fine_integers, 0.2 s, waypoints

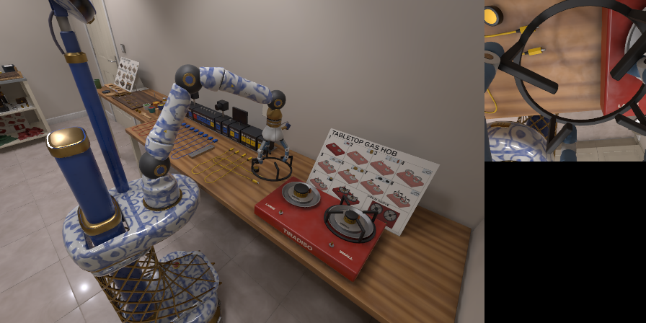R 510 -163 184, 1 1 -100, -47 -88 -1, 115, tips 0 -71 150, 52 36 146, -52 36 146. Base. Camera -119 -777 731, 51 66 -56, 80 -60 1
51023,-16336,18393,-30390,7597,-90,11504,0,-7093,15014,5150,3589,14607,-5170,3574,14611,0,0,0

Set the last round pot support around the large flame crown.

51907,-21015,18467,-30068,9212,-144,9994,0,-4390,15317,4607,1915,14618,-4724,1996,14626,0,2,0
